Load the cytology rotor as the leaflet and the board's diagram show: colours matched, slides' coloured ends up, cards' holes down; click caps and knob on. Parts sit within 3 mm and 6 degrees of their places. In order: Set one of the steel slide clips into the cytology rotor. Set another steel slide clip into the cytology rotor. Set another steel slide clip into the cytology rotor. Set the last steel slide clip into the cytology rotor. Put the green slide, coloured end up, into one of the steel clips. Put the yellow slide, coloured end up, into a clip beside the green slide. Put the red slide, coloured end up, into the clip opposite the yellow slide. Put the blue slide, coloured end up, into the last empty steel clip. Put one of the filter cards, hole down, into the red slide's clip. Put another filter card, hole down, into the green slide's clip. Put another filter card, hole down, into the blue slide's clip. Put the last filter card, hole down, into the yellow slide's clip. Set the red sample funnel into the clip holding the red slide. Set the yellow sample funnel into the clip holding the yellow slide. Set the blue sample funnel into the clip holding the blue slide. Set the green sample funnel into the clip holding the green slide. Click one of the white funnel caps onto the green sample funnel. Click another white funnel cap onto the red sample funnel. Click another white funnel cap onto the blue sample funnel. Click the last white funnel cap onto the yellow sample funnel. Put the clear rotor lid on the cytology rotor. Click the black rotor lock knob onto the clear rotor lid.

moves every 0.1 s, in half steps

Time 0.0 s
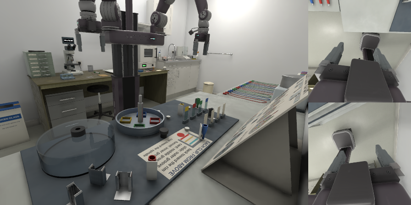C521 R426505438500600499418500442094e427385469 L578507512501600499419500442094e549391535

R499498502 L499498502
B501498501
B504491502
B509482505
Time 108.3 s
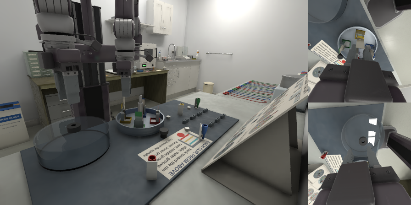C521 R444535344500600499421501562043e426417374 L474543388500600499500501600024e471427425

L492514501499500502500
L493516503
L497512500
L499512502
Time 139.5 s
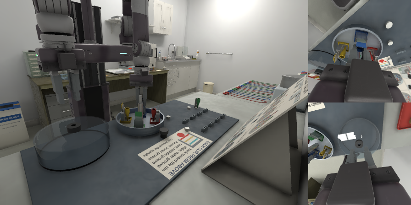C521 R444535343500600500430500429028e426417374 L488559400501599483600499501018e481437433

L499510502
hold
hold
hold
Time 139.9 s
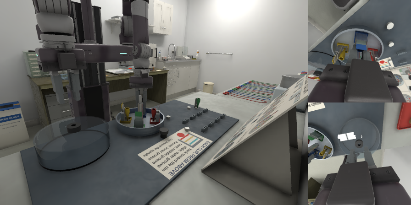C521 R444535344500600500430500429028e426417374 L488560400501599483600499501018e481438433

hold
L500498503500500500510
hold
hold
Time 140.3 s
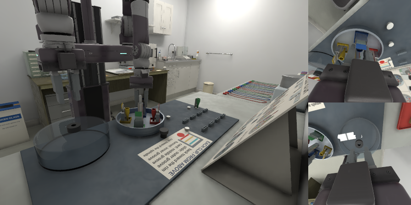C521 R444535344500600500430500429028e426417374 L488560400501599483600499501028e481438433

hold
L499496502
L499476502
L504450505
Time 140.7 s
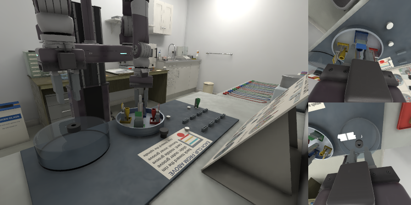C521 R444535343500600500430500429028e426417374 L488558400501599483600499501028e481437433

L521430512502494501500
L543424523503486502500
L569442537505478503500
L593466549507472505500
